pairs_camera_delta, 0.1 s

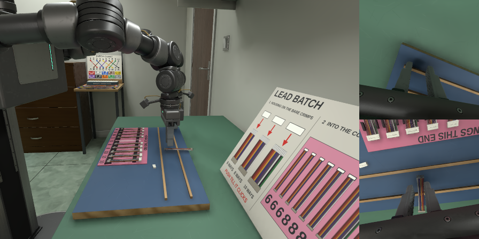R -35 75 737, -3 96 28, -21 -28 94, 20. L -24 25 960, -2 96 28, 30 27 -91, 28. Camera 339, 2 -96 -28

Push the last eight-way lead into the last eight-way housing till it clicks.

R: position x=+1 y=+1 z=+3 rotation rx=-0.2 ry=+7.7 rz=+2.3 | L: position x=+0 y=+0 z=+0
